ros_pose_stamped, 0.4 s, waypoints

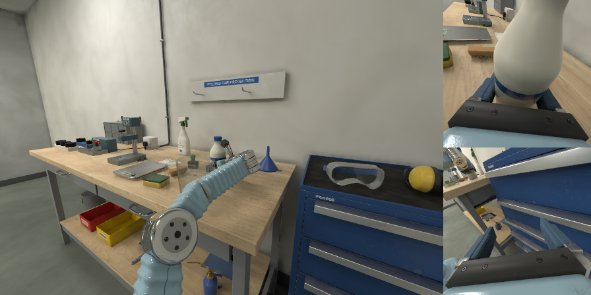R 458 -291 831, 65 72 -24, 73 -68 -5, 94. L 659 438 961, 43 84 -34, 89 -45 0, 72. Camera 53 47 1208, 84 50 -21, 51 -86 0
right_pose: {position: {x: 0.4583, y: -0.2906, z: 0.8311}, orientation: {x: -0.727, y: -0.300, z: -0.557, w: 0.266}}
right_gripper: {position: 0.0940}
left_pose: {position: {x: 0.6594, y: 0.4379, z: 0.9615}, orientation: {x: -0.699, y: -0.428, z: -0.489, w: 0.300}}
left_gripper: {position: 0.0724}

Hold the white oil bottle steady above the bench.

right_pose: {position: {x: 0.4439, y: -0.2522, z: 0.8594}, orientation: {x: -0.721, y: -0.349, z: -0.544, w: 0.249}}
right_gripper: {position: 0.0580}
left_pose: {position: {x: 0.6552, y: 0.4191, z: 0.9847}, orientation: {x: -0.703, y: -0.395, z: -0.511, w: 0.298}}
left_gripper: {position: 0.0626}
